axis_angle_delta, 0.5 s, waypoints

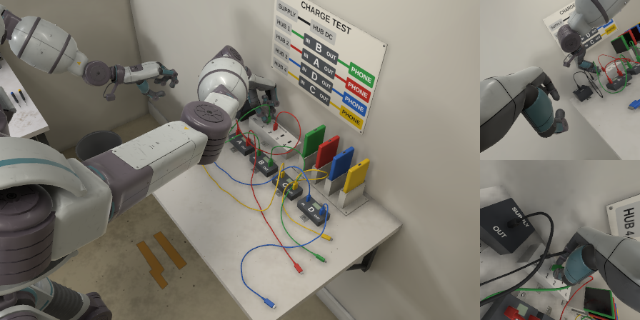R 844 169 880, -5 -51 -86, 100 1 -6, 2, tips 22 42 153, 25 73 155, 9 56 78. L 613 438 931, 56 -15 -82, -79 22 -58, 13, tips 24 -34 133, 26 -81 135, 9 -55 93. Base. Camera 73 -696 1882, 41 55 -73, 80 -60 0

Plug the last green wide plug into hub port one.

right position: 0.0 0.0 -0.4; rotation: -0.05 0.10 -0.99 3.6; gripper: 0.0; thumb: 0.2 1.8 -0.6; index: 0.3 -2.0 -0.7; middle: 0.0 -0.1 0.1
left position: 0.1 0.0 0.0; gripper: 1.4; thumb: -0.1 0.0 -0.1; index: 0.0 0.0 0.0; middle: 0.0 0.0 0.0
base: 0.0 0.0 0.0
